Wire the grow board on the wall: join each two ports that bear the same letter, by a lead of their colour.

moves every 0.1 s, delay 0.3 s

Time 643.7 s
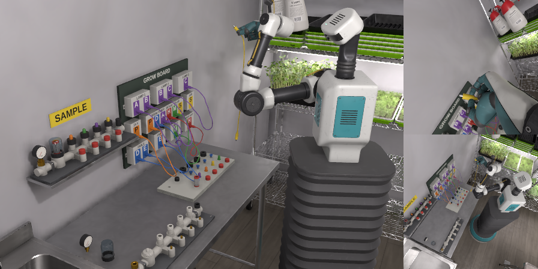C524 R536583695407531521523500597001t514535606i519556608m506545562r490543555l478542551e547638639

hold
Ri499489494
hold
hold
hold
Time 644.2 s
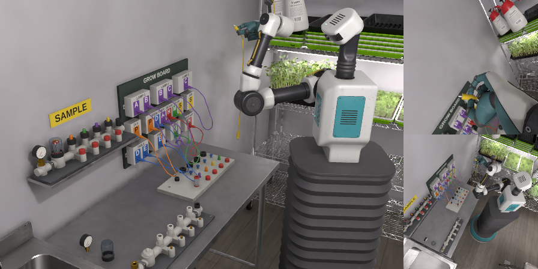C524 R536583695407531521523500597000t515535606i522555608m506545562r490543555l478542551e547638639

hold
hold
Rt504512494
hold
hold
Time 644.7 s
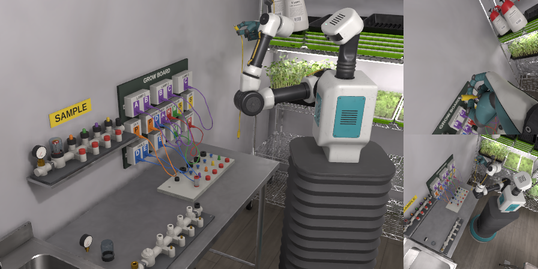C524 R536583695407531521523500597000t514535606i525554608m506545562r490543555l478542551e547638639

Rt505512493
hold
hold
hold
hold
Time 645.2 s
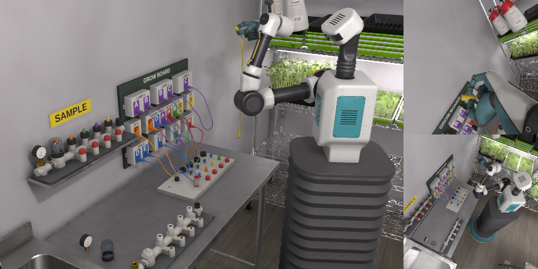C524 R536583695407531521523500597000t515535606i525554608m506545562r490543555l478542551e547638639

hold
Rt506512493
hold
hold
Ri497489493
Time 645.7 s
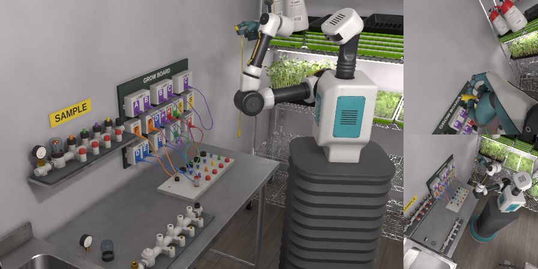C524 R536583695407531521523500597000t515535607i525554608m506545562r490543555l478542551e547638639

hold
hold
Ri502490494
hold
hold
